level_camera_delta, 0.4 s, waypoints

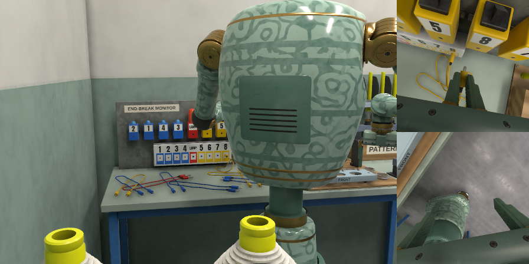R 634 337 1250, 0 100 0, 89 0 -45, 110. L 174 291 1682, -8 91 41, 99 1 17, 12. Base. Camera 470, 0 17 99, 100 1 0

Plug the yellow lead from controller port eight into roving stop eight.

R500500500 L511498524500503500489 B500500500
